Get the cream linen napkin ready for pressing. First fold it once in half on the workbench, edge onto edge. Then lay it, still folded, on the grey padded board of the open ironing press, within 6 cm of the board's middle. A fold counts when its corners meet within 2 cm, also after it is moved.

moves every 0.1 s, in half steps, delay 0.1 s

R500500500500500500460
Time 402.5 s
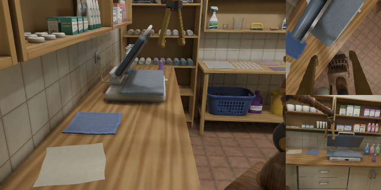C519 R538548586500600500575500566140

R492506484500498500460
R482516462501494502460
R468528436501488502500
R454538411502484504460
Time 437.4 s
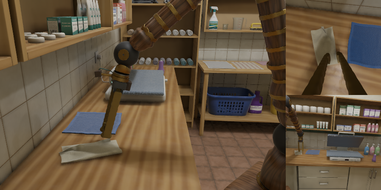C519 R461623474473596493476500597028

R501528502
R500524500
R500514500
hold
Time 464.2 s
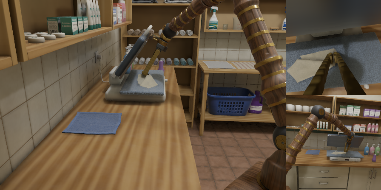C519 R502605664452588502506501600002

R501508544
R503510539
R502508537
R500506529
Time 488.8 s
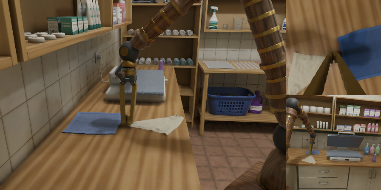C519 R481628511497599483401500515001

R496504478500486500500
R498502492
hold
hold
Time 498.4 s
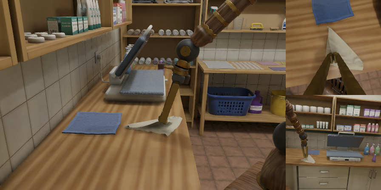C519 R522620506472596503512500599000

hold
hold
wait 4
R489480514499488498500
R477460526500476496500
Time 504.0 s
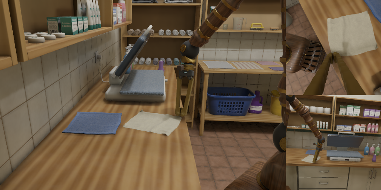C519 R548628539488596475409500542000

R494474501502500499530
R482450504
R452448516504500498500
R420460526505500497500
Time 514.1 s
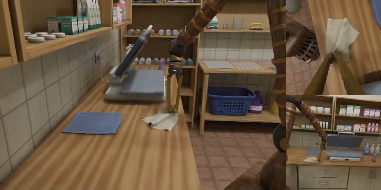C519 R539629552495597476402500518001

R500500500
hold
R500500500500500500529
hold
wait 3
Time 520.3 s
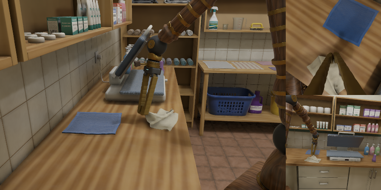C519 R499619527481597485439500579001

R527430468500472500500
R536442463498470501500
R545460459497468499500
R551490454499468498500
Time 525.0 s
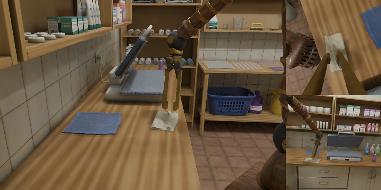C519 R533617538493597478404500528028

R499506569504496498500
R500506551
R499502527
hold
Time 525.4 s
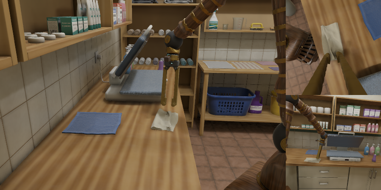C519 R533619552494597478403500526028

R500500500
hold
R498502501502500499472
R484512508510500498500
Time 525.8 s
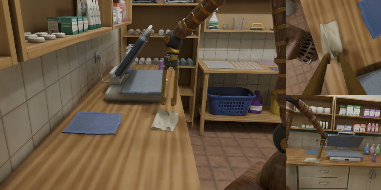C519 R533619552495598479404500526028

R467522515517500494500
R460530519519500493500
R464534517517502494500
R476532511512502497500
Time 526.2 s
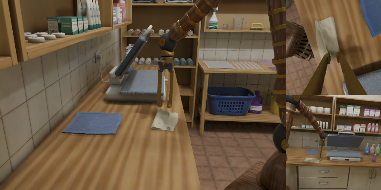C519 R527623555499599489403502526025

R489528505
R498524501
R500520500500500500500
R502512499
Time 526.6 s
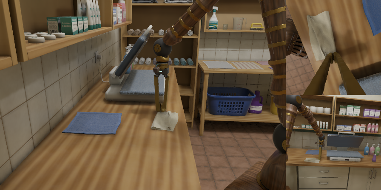C519 R524630556500600494404502527000

hold
hold
hold
hold
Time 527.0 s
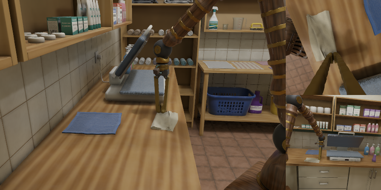C519 R524630556501600494404502527000

R505504497500500500540
R512504497500500500540
R514504496500500500540
R515504495499500498540
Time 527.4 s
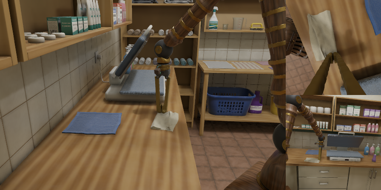C519 R526630556500600495404502527000

R515504495499500498540
R515504495500500500540
R514504496498500501540
R514506496497500499540
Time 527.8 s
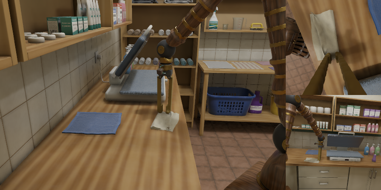C519 R529630555500600495404501527026

R514506496499500498540
R514506496499500498540
R509508496499500498540
R507508497
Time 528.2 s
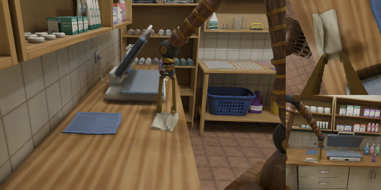C519 R531630554500600495404501527058

R504508498501500502500
R502506499501500506500
R502498499
R500488500499500498500
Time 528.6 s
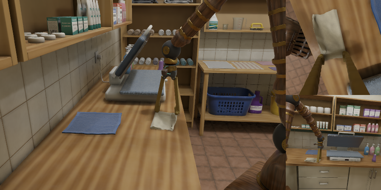C519 R532631554497600495404498527084

R500470500
R500456500499500498500
R500456500
R500466500
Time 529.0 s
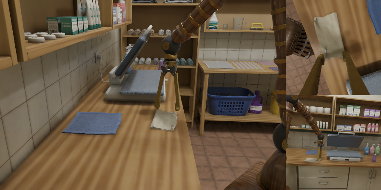C519 R532624554498600495404500527084

R500480500
hold
hold
hold
R497500495500520500462
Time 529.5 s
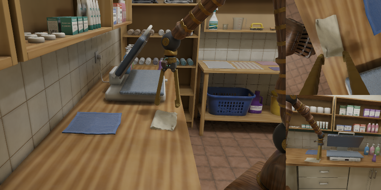C519 R532621554498600495404500527084

R494498492500540500500
R494498492500550500500
R494498492498552501500
R494500492498552501500
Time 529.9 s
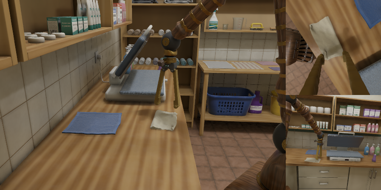C519 R531621553497600496413500550084

R494500492498552501500
R495498494500552500500
R495498494500552500500
R495498494498552501500
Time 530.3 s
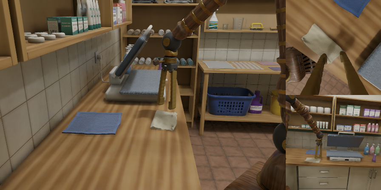C519 R530620551495600496439500579056

R495498494498552501500
R497498495500550500500
R497500495500550500500
R499500494500552500500
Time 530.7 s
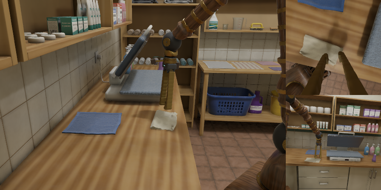C519 R529620550494600498474500597046

R499498494501552502500
R499498494501550502500
R500498496498544501500
R499500498498526501500
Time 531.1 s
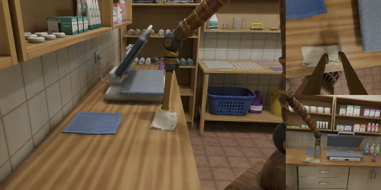C519 R528620548493600501516500599046

hold
hold
hold
R497516499502500510500
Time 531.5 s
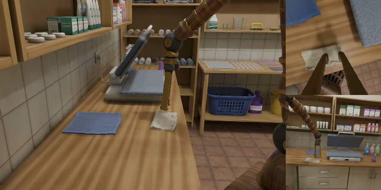C519 R528620548493600501524500597046

R496534500506500522500
R498538501506500522500
R498536501505500515500
R497530499504500509500
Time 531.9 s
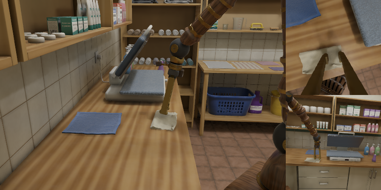C519 R528627548481598504524501597046

R500522500502500504500
R502512499
hold
hold
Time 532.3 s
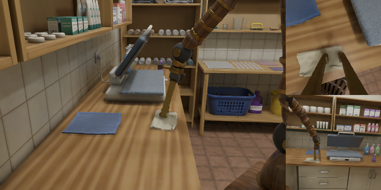C519 R528630548478597506524500597047

hold
R500508500498500501490
R500508500498500501490
R500508500500500500490
hold
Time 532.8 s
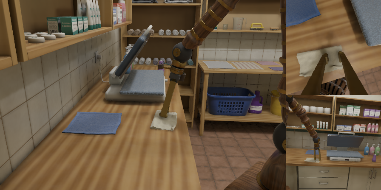C519 R528630548478597505524500597046

R499508498498500501490
R499508498498500501490
R500508500500500500490
R501508497500500500490
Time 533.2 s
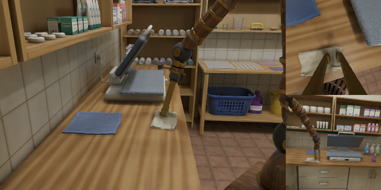C519 R528630548478597506524500597026

R501508497498500501490
R499508498498500501490
R500508500500500500492
R499508498500500500494
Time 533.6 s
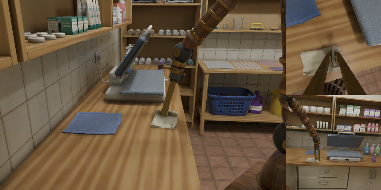C519 R528630548478597506524500597010

hold
hold
hold
hold
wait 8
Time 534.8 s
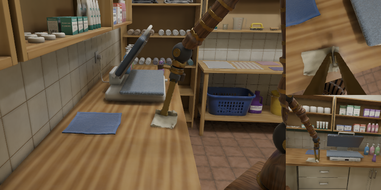C519 R528630548478597506524500597004

hold
R500508500
hold
hold
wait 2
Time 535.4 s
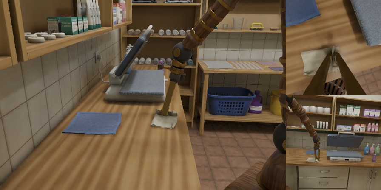C519 R528630548478597506524500597004

hold
hold
hold
hold
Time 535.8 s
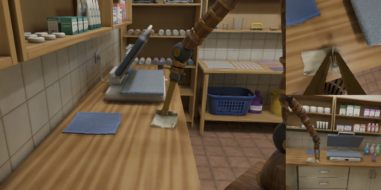C519 R528630548478597506524500597004

hold
hold
hold
hold
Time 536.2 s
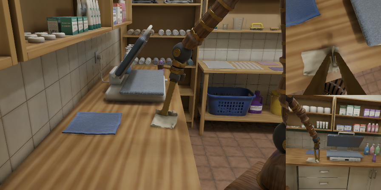C519 R528630548478597506524500597004

hold
hold
hold
hold
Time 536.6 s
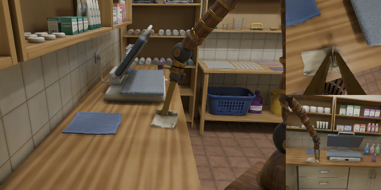C519 R528630548478597506524500597004

hold
hold
hold
hold
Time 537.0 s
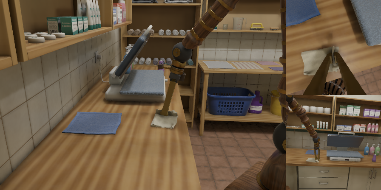C519 R528630548479598506524500597004

hold
hold
hold
hold
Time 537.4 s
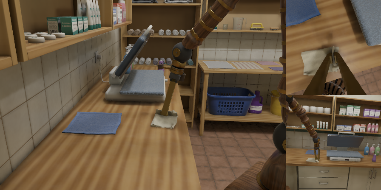C519 R528630548478597506524500597004

hold
hold
hold
hold
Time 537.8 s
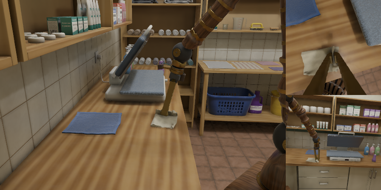C519 R528630548478597506524500597004

hold
hold
hold
hold
R498484501498498501500
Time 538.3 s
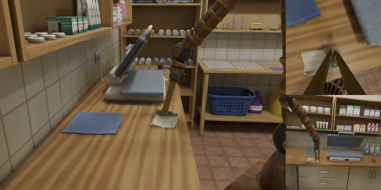C519 R528630548478597506524500597004

R497458504499498503500
R494434507502496504500
R493414512503496505500
R486410522501496506500
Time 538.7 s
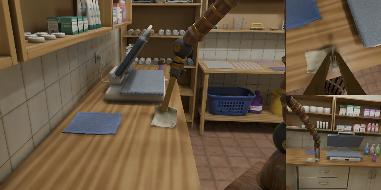C519 R527622549477597505522500598004

R480412533501494506500
R473422546502492508500
R467428557502490510500
R462436566502490510500
